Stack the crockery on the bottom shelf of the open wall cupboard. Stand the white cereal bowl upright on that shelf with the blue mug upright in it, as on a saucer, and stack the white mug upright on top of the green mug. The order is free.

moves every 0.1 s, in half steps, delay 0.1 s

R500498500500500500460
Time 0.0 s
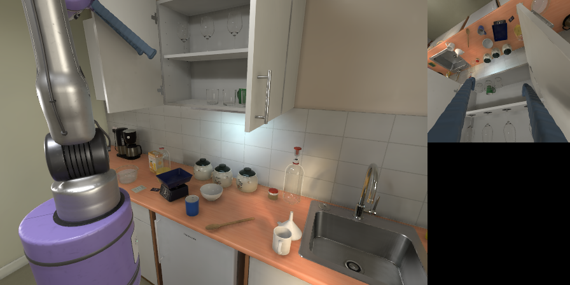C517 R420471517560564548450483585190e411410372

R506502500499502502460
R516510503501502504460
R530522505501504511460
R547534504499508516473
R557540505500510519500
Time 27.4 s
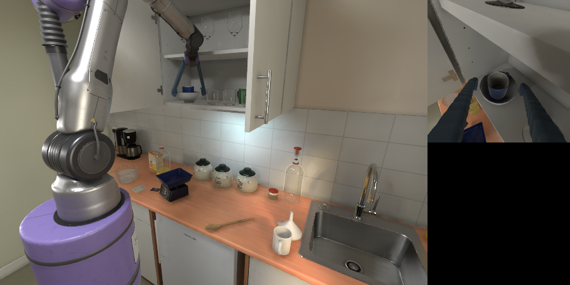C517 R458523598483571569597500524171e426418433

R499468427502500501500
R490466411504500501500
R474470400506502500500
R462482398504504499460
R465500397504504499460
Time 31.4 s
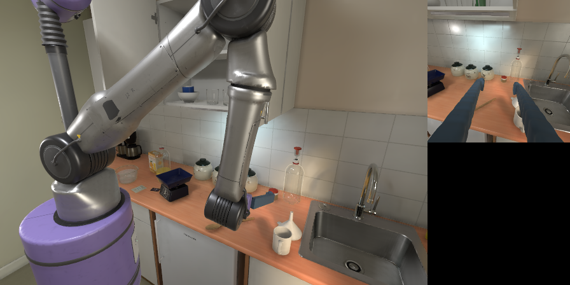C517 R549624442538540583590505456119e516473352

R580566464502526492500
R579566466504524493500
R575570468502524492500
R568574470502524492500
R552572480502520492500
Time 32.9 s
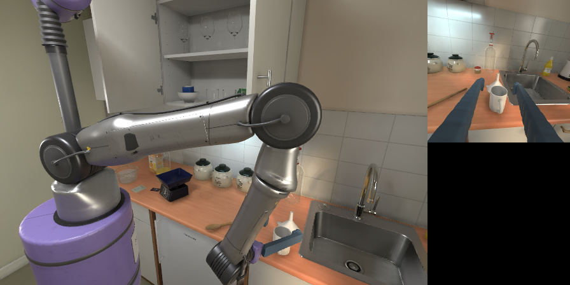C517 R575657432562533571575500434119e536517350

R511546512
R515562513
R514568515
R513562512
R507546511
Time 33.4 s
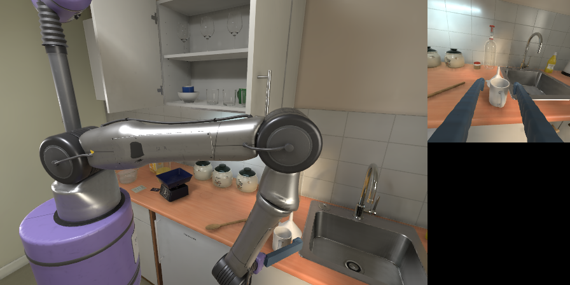C517 R579673436562532572576500435119e540534354

R502528507
R501512502
hold
hold
R498496499500500500460
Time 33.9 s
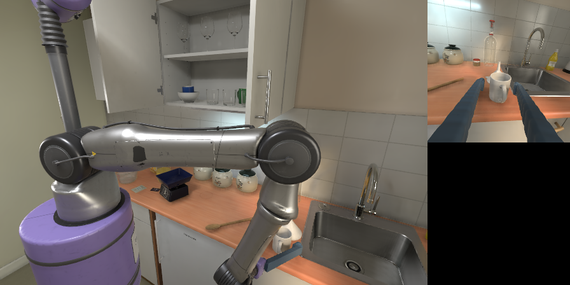C517 R580678437562533571575500434119e541538356

R498496499500500500460
R498498499500500500460
R498498499500500500471
hold
hold
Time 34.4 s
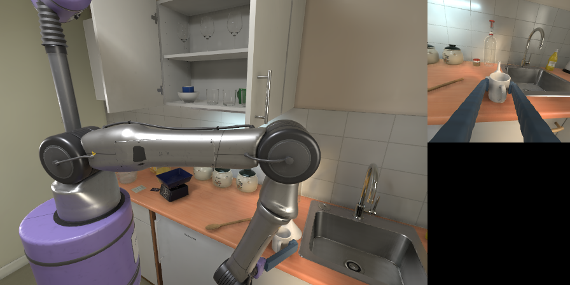C517 R580678437562533571575500434078e541538356

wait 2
R498488499
R498474499
R498456499
R498446499
R498452499
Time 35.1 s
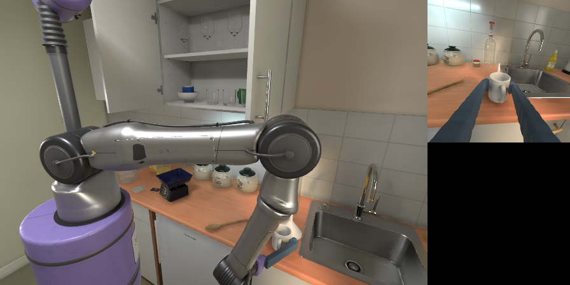C517 R579672437562533571575500434078e540530356

R500466500
R498480499
R499490498
hold
hold
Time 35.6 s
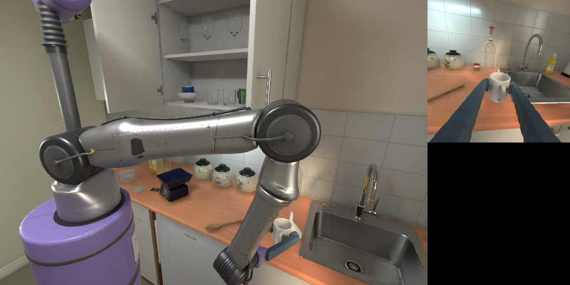C517 R579666437562533571575500434078e540526356

R496484501
R491470503500498500500
R478454510500494500500
R464442514500488500500
R450426520500484500500
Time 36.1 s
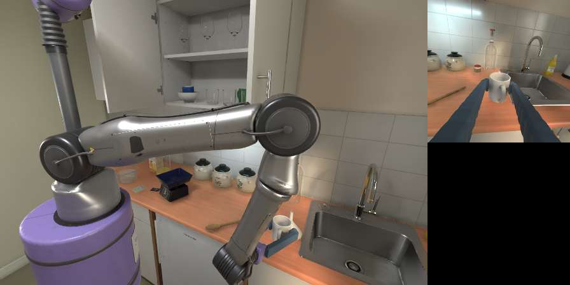C517 R577660438560533573577500436078e538517356

R438416525500480500500
R430412529502480499500
R430412531502478499500
R430412531502478499500
R428412530502476501500
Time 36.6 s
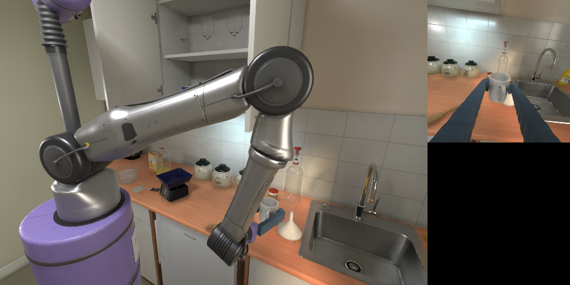C517 R560639446548533581586500450078e529494355

R426412530502478501500
R428412530502478501500
R427414532502478499500
R428414530502478499500
R428412530502478501500
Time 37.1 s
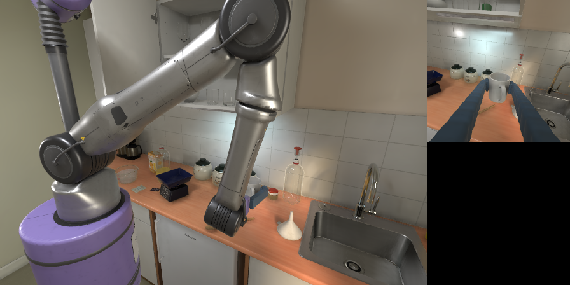C517 R541616454532533589594500466078e517470359

R428412530502478501500
R429410533502480499500
R434410530502480499500
R436408531502480501500
R439408534502482501500
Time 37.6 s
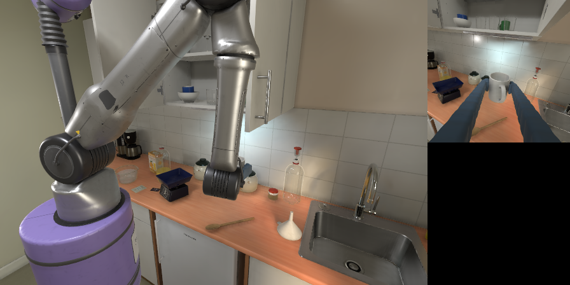C517 R523593463515533593599500484078e498447367

R447404538502486499500
R452402540502488499500
R457402543502490499500
R467402546504494499500
R478402550
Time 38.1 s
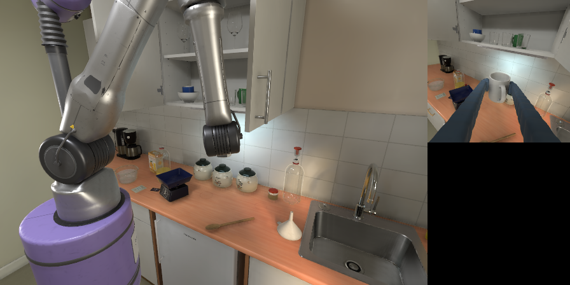C517 R511568474505534594600500495078e471426380

R488400553504502501500
R499400558502506501500
R507402561502510499500
R512406562504514499500
R516408563504516499500
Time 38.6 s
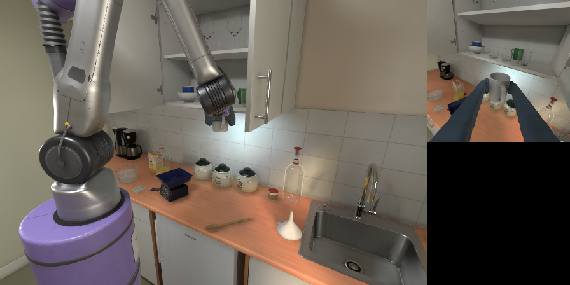C517 R510543490508534594600501491078e439414389

R519412567502518499500
R523412568502520499500
R523414568502520499500
R527416569502520499500
R530420574502520499500
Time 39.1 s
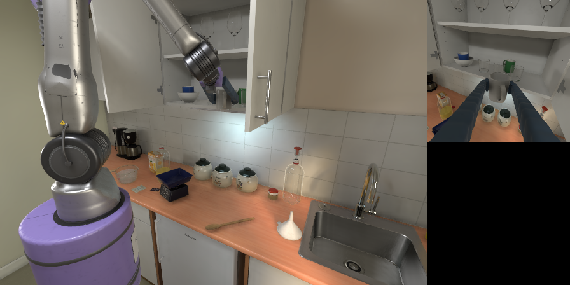C517 R516520508524534591597500475078e412409390

R531422576502520499500
R533428577502520499500
R536434580502518499500
R541444586504516499500
R545454591504514499500
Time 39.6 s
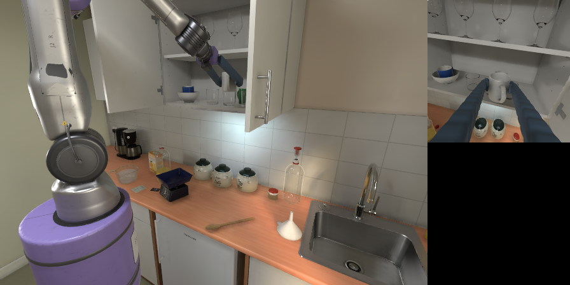C517 R524501530540534585591500458078e405409389

R551466593502510499500
R553478594502508499500
R556490597502506499500
R556502597502504499500
R555510594501504498500
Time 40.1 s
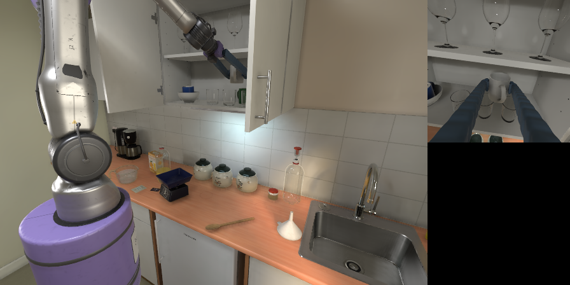C517 R538494556547533582587501450078e420411404

R553514587
R542516574
R536516559
R526514539
R518512524
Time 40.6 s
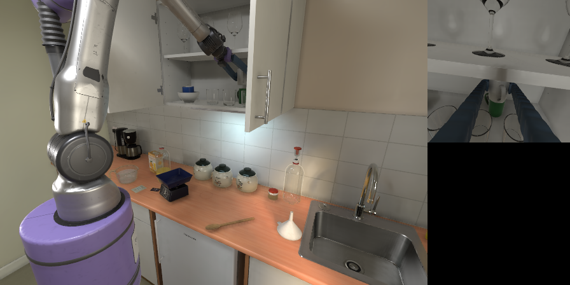C517 R549498577548533581586500449078e432416419

R507506511
R502500501
hold
hold
hold
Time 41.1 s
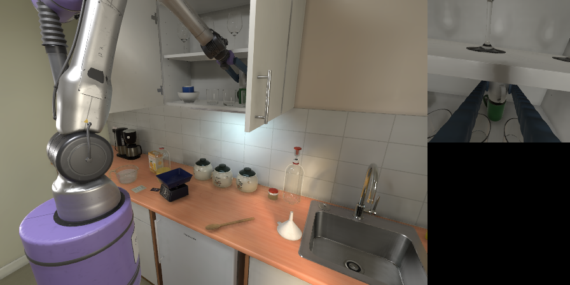C517 R551500579548533581586500449078e434416421

R501500502
R501504502
R499506502
R498506499
R497506497
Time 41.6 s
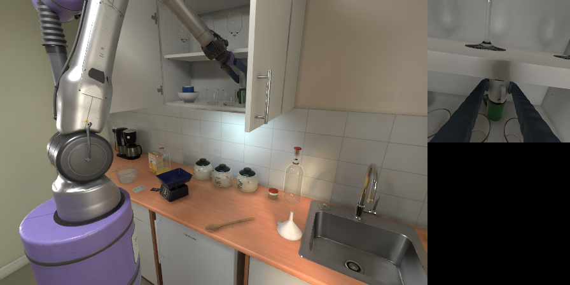C517 R552501580548533581586500449078e435417422

R499506498
R498508499
R498508499
R496508499
R496496499
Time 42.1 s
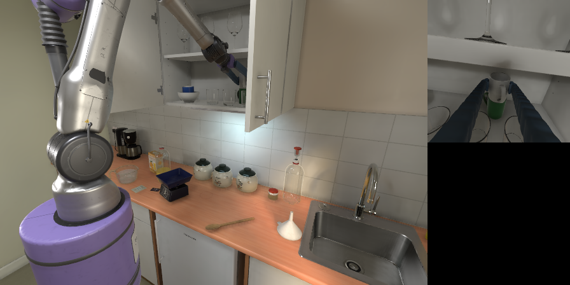C517 R552504580548532581586500449078e436417423

hold
hold
R499496498
hold
hold
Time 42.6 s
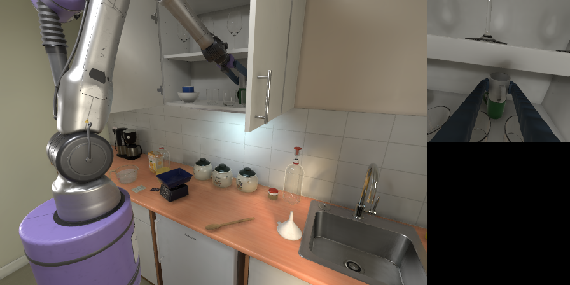C517 R552504580548532581586500449078e435417423

R498496499500500500529
hold
hold
hold
hold
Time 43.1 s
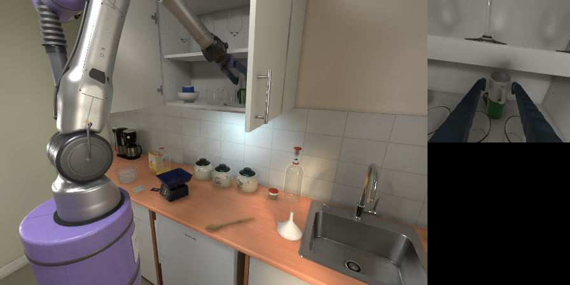C517 R552503580548533581586500449107e435417423

R494496492
R489494482
R482490469
R477486458
R476484440
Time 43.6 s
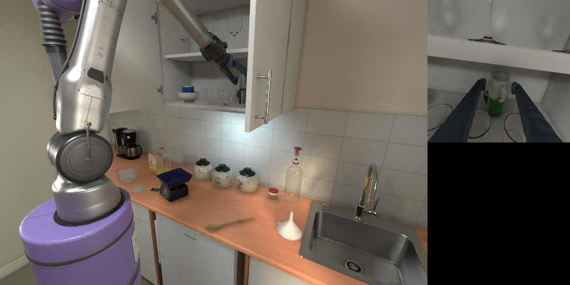C517 R549503575548532581586500449107e432415418

R477484424500500500500
R476484409
R471486403500500500500
R459488408500500500500
R443486420
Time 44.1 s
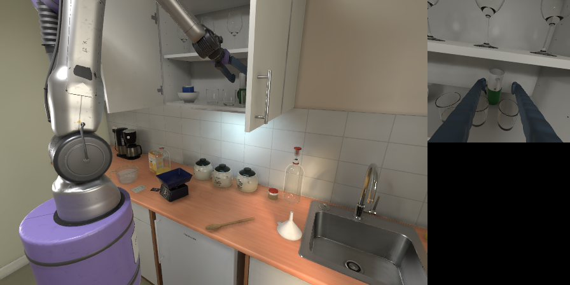C517 R543499555549531582586500449107e423411406

R436486436498500501500
R436484451
R450488464495502503500
R466494475
R481496488
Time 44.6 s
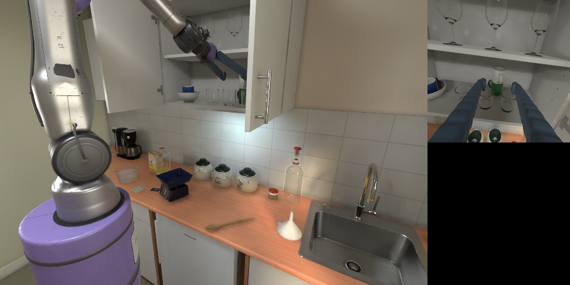C517 R529496539549532581585500448107e406409390

hold
R500498500500498500500
hold
hold
hold
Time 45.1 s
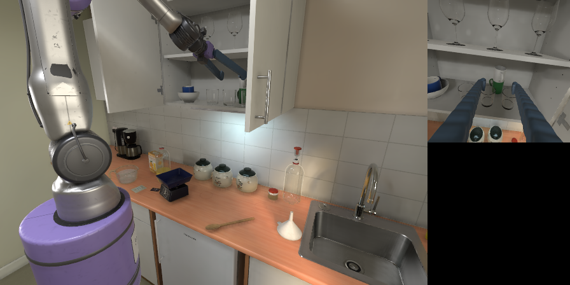C517 R526496537549533581586500449107e404409388

hold
hold
hold
hold
hold
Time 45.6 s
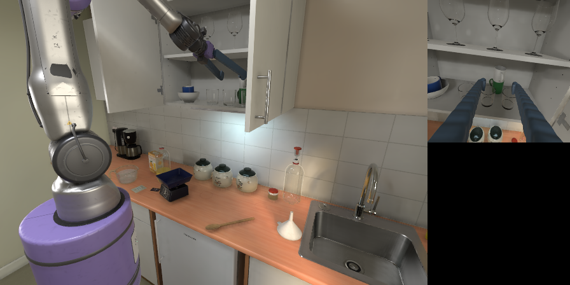C517 R526496537549533581586500449107e404409388

hold
hold
hold
hold
hold
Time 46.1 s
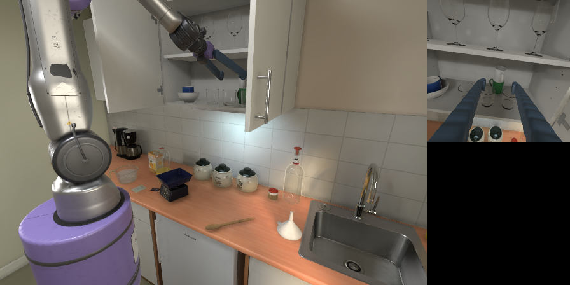C517 R526496537549533581586500449107e404409388

done
